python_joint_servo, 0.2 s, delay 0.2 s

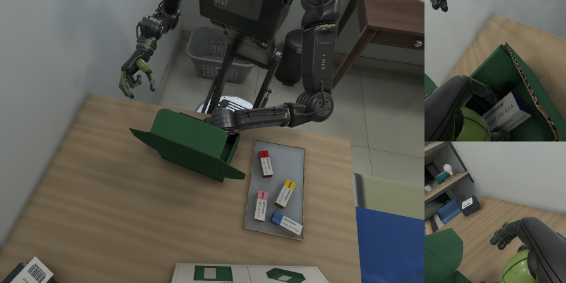R joints -10 25 -7 138 8 -55 90, 440 -165 181, 55 69 -47, 78 -63 -1, 57, tips 15 11 124, 23 82 126, 6 83 125, -10 41 66, -22 39 60. L joints 41 28 -58 93 63 -53 -36, 478 17 33, 19 -7 -98, -19 98 -10, 27, tips 15 -25 124, 23 -67 126, 7 -67 125, -10 -42 56, -22 -42 51. Torso joints 435. Base. Camera 778 271 798, -41 -20 -89, -48 88 2
right.servo_j([-0.176, 0.432, -0.129, 2.410, 0.146, -0.965, 1.564])
right.gripper.move(0.057)
right.move_thumb(0.015, 0.011, 0.124)
right.move_index(0.023, 0.082, 0.126)
right.move_middle(0.006, 0.083, 0.125)
right.move_ring(-0.010, 0.041, 0.066)
right.move_little(-0.022, 0.039, 0.060)
left.servo_j([0.720, 0.488, -1.010, 1.626, 1.096, -0.928, -0.620])
left.gripper.move(0.027)
left.move_thumb(0.015, -0.025, 0.124)
left.move_index(0.023, -0.067, 0.126)
left.move_middle(0.007, -0.067, 0.125)
left.move_ring(-0.010, -0.042, 0.056)
left.move_little(-0.022, -0.042, 0.051)
torso.move(0.435)
base.move(0.000, 0.000, 0.000)

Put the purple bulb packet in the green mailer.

right.move_thumb(0.015, 0.011, 0.125)
right.move_middle(0.006, 0.082, 0.125)
right.move_little(-0.021, 0.039, 0.060)
left.servo_j([0.710, 0.486, -1.013, 1.615, 1.093, -0.915, -0.632])
left.gripper.move(0.034)
left.move_thumb(0.015, -0.020, 0.125)
left.move_index(0.024, -0.071, 0.126)
left.move_middle(0.006, -0.072, 0.126)
left.move_little(-0.021, -0.042, 0.051)
